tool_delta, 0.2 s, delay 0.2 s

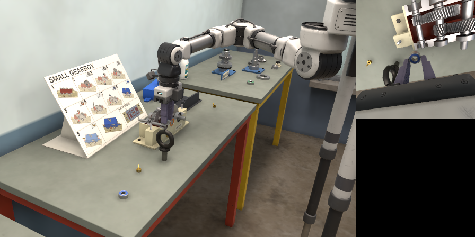R -15 461 1069, -1 100 0, 47 0 88, 27. Base. Camera 569, 2 40 92, 100 -5 0

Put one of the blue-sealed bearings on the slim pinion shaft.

R497504529499500500498 B500500500
